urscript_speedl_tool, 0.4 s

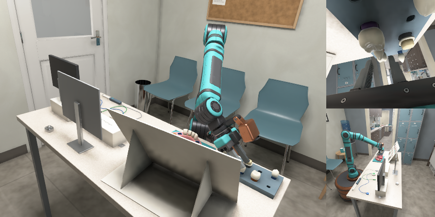R 327 503 662, 58 64 -50, 65 0 76, 33. Base. Camera 569, 3 42 91, 100 -7 0

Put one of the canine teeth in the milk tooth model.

speedl(in_tool([0.026, -0.002, 0.021, 0.00, 0.00, 0.00]), a=5)
rq_move(178)
set_base([0.000, 0.000, 0.000])
